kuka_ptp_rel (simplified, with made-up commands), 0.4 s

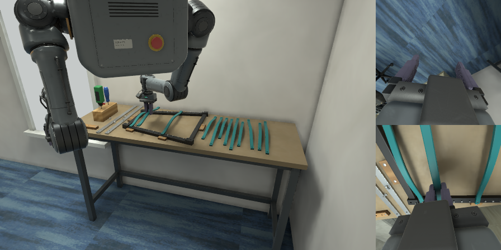R joints 22 -5 -11 68 16 -90 34, 549 -160 88, 0 0 -100, -62 -79 0, 16. L joints -29 -4 9 128 4 -99 -14, 259 295 133, 0 0 -100, 0 -100 0, 94. Torso joints 584. Base. Camera -804 135 641, 84 -34 -42, -38 -93 0

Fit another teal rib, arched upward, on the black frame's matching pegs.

R: PTP_REL {A1 2.54, A2 -1.31, A3 -0.60, A4 -3.91, A5 0.12, A6 1.25, A7 0.96}
R: GRIP(0.5)
L: PTP_REL {A1 0.12, A2 0.01, A3 0.05, A4 -0.04, A5 0.00, A6 -0.05, A7 -0.04}
